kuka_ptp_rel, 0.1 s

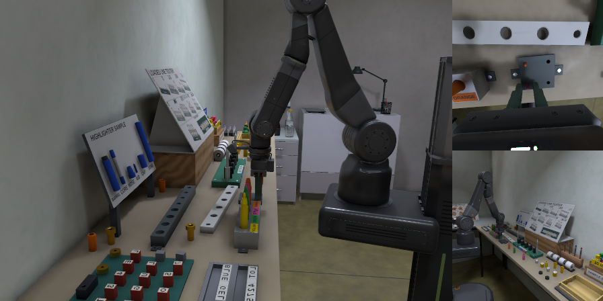R joints -23 35 122 0 24 9, 365 57 33, 0 0 -100, 25 -97 0, 22. Torso joints 443. Base. Camera 54 1136 437, 35 -91 -23, -93 -36 0

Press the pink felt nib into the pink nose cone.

GRIP(0.1)
